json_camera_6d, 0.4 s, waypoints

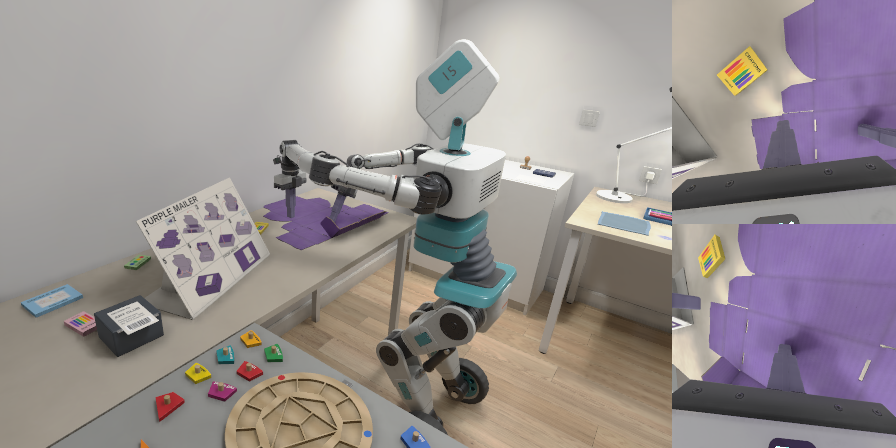R -15 -19 1828, -37 93 -2, 52 22 82, 0. L -175 -38 1705, -3 92 40, 64 -29 71, 0. Base. Camera 734, 4 -91 -40
{"right": {"position": [-0.015, -0.019, 1.828], "rotation": [-0.769, -0.299, 0.565, 0.519, 0.223, 0.825], "gripper": 0.000}, "left": {"position": [-0.175, -0.038, 1.705], "rotation": [-0.770, -0.276, 0.575, 0.637, -0.293, 0.713], "gripper": 0.000}, "base": [0.000, 0.000, 0.000]}

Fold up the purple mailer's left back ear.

{"right": {"position": [-0.011, -0.006, 1.832], "rotation": [-0.775, -0.281, 0.567, 0.528, 0.206, 0.824], "gripper": 0.000}, "left": {"position": [-0.203, 0.012, 1.723], "rotation": [-0.769, -0.284, 0.572, 0.638, -0.287, 0.715], "gripper": 0.000}, "base": [0.000, 0.000, 0.000]}
